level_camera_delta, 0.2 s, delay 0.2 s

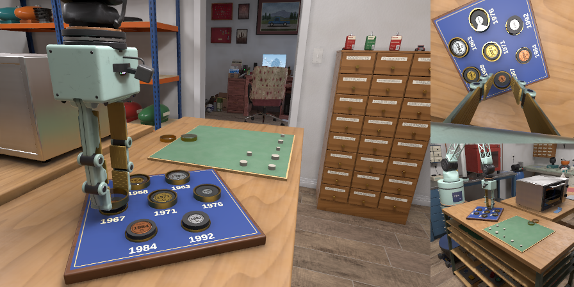R -183 234 443, 0 100 0, -19 0 -98, 55. Base. Camera 1155, 1 31 95, 100 -2 0

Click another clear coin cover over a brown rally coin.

R500504500499500500490 B500500500
